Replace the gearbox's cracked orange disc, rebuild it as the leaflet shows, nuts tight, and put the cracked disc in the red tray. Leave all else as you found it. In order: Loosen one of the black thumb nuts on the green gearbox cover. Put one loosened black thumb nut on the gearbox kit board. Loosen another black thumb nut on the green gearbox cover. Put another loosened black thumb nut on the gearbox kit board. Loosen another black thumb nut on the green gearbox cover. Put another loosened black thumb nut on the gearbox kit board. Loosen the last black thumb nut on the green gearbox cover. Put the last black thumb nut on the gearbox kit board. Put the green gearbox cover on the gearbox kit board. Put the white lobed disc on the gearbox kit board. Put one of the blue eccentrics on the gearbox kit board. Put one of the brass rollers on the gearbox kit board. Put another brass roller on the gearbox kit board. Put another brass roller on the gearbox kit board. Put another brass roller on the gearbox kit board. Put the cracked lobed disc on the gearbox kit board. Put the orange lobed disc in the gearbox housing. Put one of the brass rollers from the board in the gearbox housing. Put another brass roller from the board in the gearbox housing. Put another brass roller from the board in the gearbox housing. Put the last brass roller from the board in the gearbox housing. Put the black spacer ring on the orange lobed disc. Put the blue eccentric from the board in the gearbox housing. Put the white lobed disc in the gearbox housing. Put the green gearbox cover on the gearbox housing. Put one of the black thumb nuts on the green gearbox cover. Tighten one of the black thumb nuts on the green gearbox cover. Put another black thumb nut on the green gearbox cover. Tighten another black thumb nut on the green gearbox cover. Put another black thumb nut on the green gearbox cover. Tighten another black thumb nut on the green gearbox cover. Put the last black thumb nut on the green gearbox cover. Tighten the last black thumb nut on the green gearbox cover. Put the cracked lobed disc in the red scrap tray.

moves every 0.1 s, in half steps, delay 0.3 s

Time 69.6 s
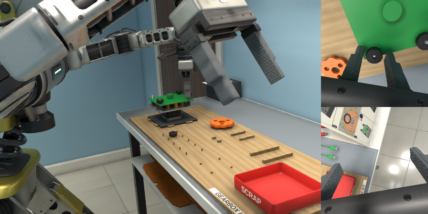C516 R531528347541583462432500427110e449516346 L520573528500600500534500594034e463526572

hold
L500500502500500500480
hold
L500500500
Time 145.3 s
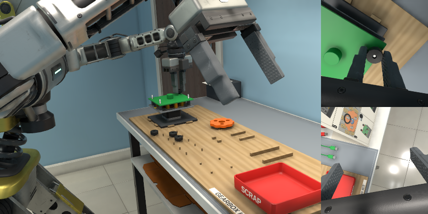C516 R531528347541583462432500427110e449516346 L513573546500600500578500563039e452531582

L500500500500618500500e502494498
L500500500500620500500
L500500500500620500500
L500500500500620500500
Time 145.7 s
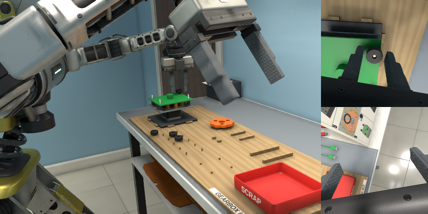C516 R531528347541583462432500426110e449516346 L513573546500600500600500499035e452531582

L500500500500620500500
L500500500500620500500e500496500
L500500500500618500500
L500500500500618500500
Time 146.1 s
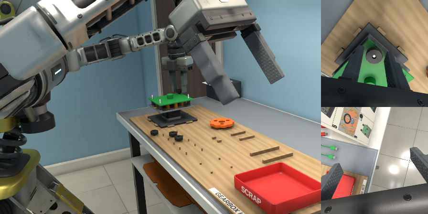C516 R531527347541583462432500426110e449516346 L513573546500600500554500416035e452532582

L500502500500620500500
L500500500500620500500
L500500500500620500500e498494500
L500500500500620500500
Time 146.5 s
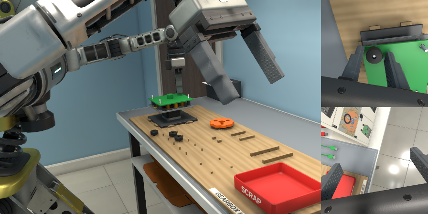C516 R531528347541583462432500427110e449515345 L513573546500600500481500402035e452532582

L500498500500618500500
L500500500500618500500
L500500500500620500500
L500500500500620500500e500500500
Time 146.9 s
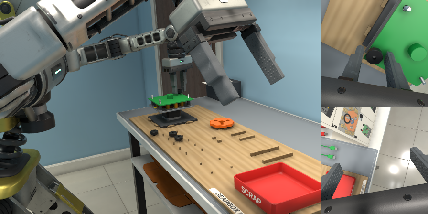C516 R531528347541583462432500427110e449516346 L513573546500600500412500453035e452531582

L500500500500620500500
L500500500500620500500
L500502500500620500500e498496500
L500500500498620500500
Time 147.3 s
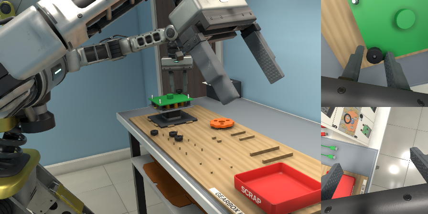C516 R531527347541583462432500426110e449515345 L513573546500600500412500547035e452532582

L500498500498618500500
L500500500500618500500
L500502500500612500500
L500500500500572500500
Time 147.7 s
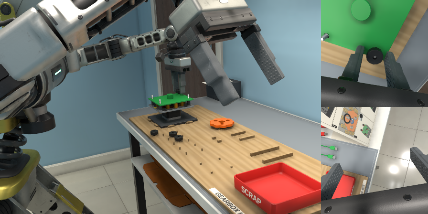C516 R531527347541583463432500427110e449516346 L513573546500600500480500598035e452532582

hold
hold
hold
L500500500500500500480
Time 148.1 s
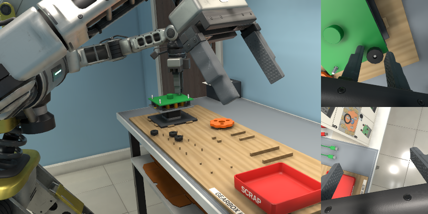C516 R531527347541583462432500426110e449516346 L513573546500600500533500594035e452532582

hold
hold
hold
L500500500500476500500e500492500
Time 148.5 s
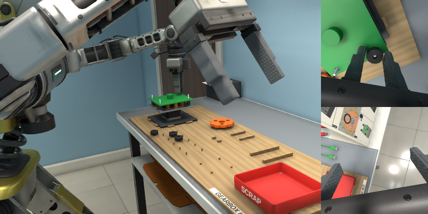C516 R531528347541583462432500426110e449516346 L513573546500600500533500594025e452532582

L500500500500434500500
L500500500500402500500
L500500500500392500500
L500500500500390500500
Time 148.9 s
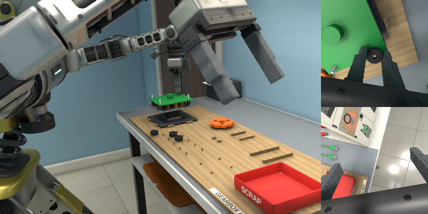C516 R531527347541583462432500427110e449516346 L513573546500600500502500600025e452532582

L500500500500390500500e500496500
Re502504500 L500500500500390500500
L500500500500390500500
L500500500500390500500e500498500
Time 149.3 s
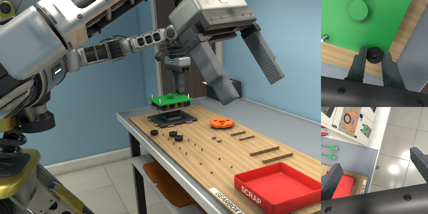C516 R531527347541583462432500426110e449516345 L513573546500600500437500578025e452532582

L500500500500390500500
L500500500500390500500
L500500500502390500500
L500500500500390502500e502494498
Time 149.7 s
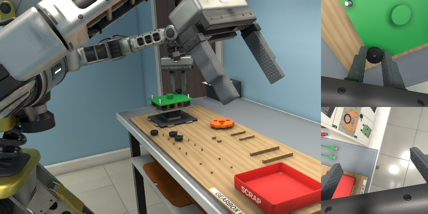C516 R531527347541583462432500427110e449516345 L513573546500600499400500498025e452532582

L500500500500392500500
L500500500500392500500
L500500500500390502500
L500498500500390500500e502496498
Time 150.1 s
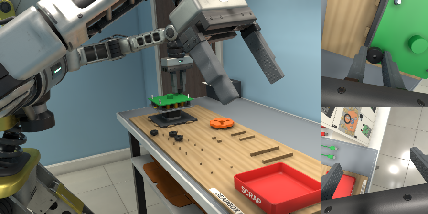C516 R531528347541583462432500427110e449516345 L513573546500600500432500427025e452531582

L502498500500390500500
L500496500500390500500
L500496500500390500500
L500498500500414500500e498492500
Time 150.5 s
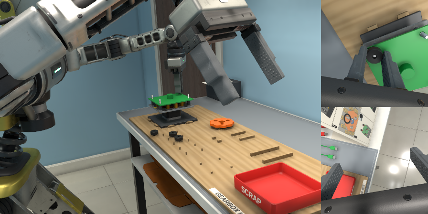C516 R531528347541583462432500427110e449516345 L513573546500600500496500400025e452531582

L500500500500458500500
hold
L500498500
L500500500500500500500
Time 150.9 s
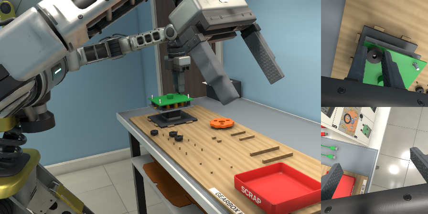C516 R531528347541583463432500426110e449517346 L513572546500600500553500415025e452530582

L500492500
L500476500
L500462494500506500500
L497454486500514500500
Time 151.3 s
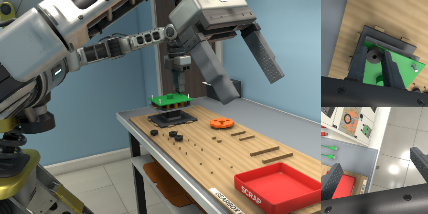C516 R531527347541583462432500426110e449516346 L513572546500600500553500415025e452530582

L493462472500528500500
L488480457500544500500
L486494445500558500500
L485500439500566502500
